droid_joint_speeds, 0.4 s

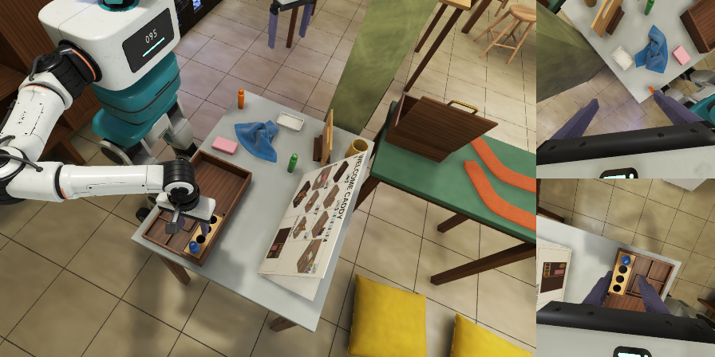R joints 107 61 -110 97 -84 85 -65, 473 -360 165, 1 -3 -100, -99 -16 0, 60. L joints 139 55 -122 94 116 -98 3, 440 340 339, 0 0 -100, -50 -87 0, 128. Torso joints 386. Base. Camera 712 -567 935, -13 50 -86, 91 41 10

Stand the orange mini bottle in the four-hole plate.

[0.03, -0.39, 0.07, 0.61, -0.16, 0.01, 0.08, 0.53, 0.00, 0.01, 0.00, 0.01, -0.01, 0.01, 0.01, 0.00, 0.005, 0.000, 0.000, 0.000]
